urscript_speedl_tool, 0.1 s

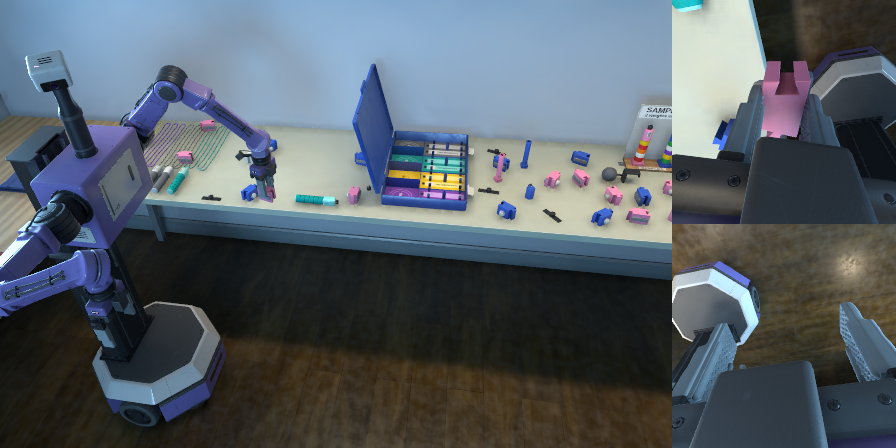R -597 1049 872, 0 100 0, -18 0 -98, 94. L -313 1179 1601, 0 100 0, -51 0 -86, 34. Base. Camera 1298, -3 65 76, 100 5 0

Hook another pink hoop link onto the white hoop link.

speedl(in_tool([0.000, 0.000, 0.000, 0.00, 0.00, 0.00]), a=5) # right
rq_move(0) # right
speedl(in_tool([-0.264, -0.145, -0.001, 0.00, 0.02, 0.98]), a=5) # left
rq_move(254) # left
set_base([0.000, 0.000, 0.00])
